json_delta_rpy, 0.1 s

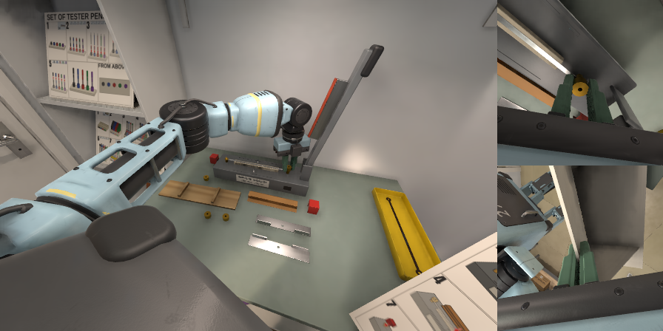R 354 -312 281, -41 28 -87, 72 -49 -50, 3. L 646 219 89, 2 -5 -100, 77 -64 4, 20. Base. Head 37 39. Camera 174 51 485, 62 46 -63, 60 -80 0

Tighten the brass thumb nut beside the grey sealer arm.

{"right": {"grip": 0.00}, "left": {"grip": 0.27}}
